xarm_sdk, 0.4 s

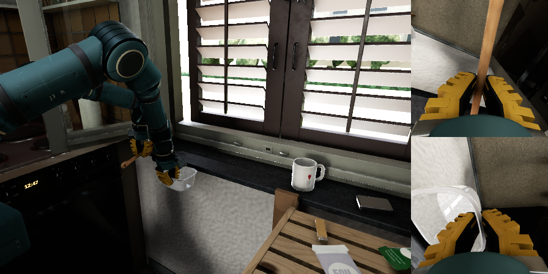R 621 -234 8, 20 2 -98, -97 12 -20, 1. L 670 -62 57, -4 8 -100, -18 98 9, 9. Camera -41 -759 454, 82 47 -33, 49 -87 -2
right.set_servo_cartesian([620.8, -234.1, 7.7, -168.4, 2.4, -96.6])
right.set_gripper_position(10)
left.set_servo_cartesian([670.5, -62.0, 57.3, 174.8, -1.5, -169.6])
left.set_gripper_position(86)

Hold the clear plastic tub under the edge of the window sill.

right.set_servo_cartesian([636.9, -241.5, -22.1, -168.3, 2.4, -96.6])
right.set_gripper_position(0)
left.set_servo_cartesian([677.9, -61.0, 56.9, 174.4, -1.7, -169.5])
left.set_gripper_position(32)
